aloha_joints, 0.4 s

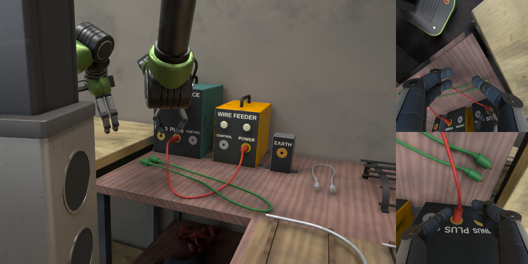R joints -16 28 75 -38 -103 -76, 652 -121 967, 19 7 -98, 5 100 8, 33, tips 0 -26 145, 12 25 147, -12 24 147. L joints -37 -4 127 -33 -95 -119, 424 22 1024, 11 -18 -98, 86 51 0, 33, tips 0 26 145, 12 -24 147, -12 -24 147. Torso joints 723. Base. Camera -425 -260 1219, 97 4 -23, 5 -100 4
[-0.652, -0.061, 2.208, -0.572, -1.653, -2.069, 0.26, 0.000, 0.026, 0.145, 0.012, -0.024, 0.147, -0.012, -0.024, 0.147, -0.286, 0.490, 1.308, -0.663, -1.802, -1.318, 0.26, 0.000, -0.026, 0.145, 0.012, 0.025, 0.147, -0.012, 0.024, 0.147, 0.723, 0.000, 0.000, 0.000]

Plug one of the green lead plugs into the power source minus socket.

[-0.651, -0.061, 2.207, -0.572, -1.653, -2.069, 0.26, 0.000, 0.026, 0.145, 0.012, -0.025, 0.146, -0.012, -0.025, 0.146, -0.318, 0.330, 1.535, -0.639, -1.570, -1.710, 0.26, 0.000, -0.026, 0.145, 0.012, 0.024, 0.147, -0.012, 0.025, 0.147, 0.723, 0.000, 0.000, 0.000]
